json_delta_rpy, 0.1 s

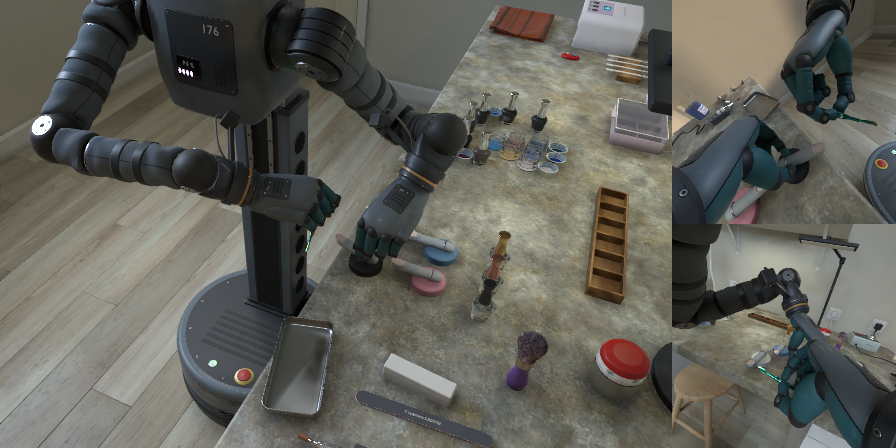R 172 246 66, -50 28 -82, -10 92 37, 0, tips 18 37 107, 19 53 108, 7 45 63, -10 43 56, -22 42 51. L 191 335 33, 0 -18 -98, -98 21 -4, 5, tips 15 -32 124, 16 -59 125, 7 -45 64, -10 -42 57, -22 -41 52. Camera 806 523 639, -71 -28 -65, -40 92 4

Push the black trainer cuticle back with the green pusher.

{"left": {"position": {"x": 4.9, "y": -0.2, "z": 0.0}, "rotation": {"roll": 0.0, "pitch": -0.1, "yaw": -2.6}, "grip": 0.00, "thumb": {"thumb_x": -0.5, "thumb_y": -0.9, "thumb_z": -0.6}, "little": {"little_x": 0.4, "little_y": 0.6, "little_z": 1.0}}}
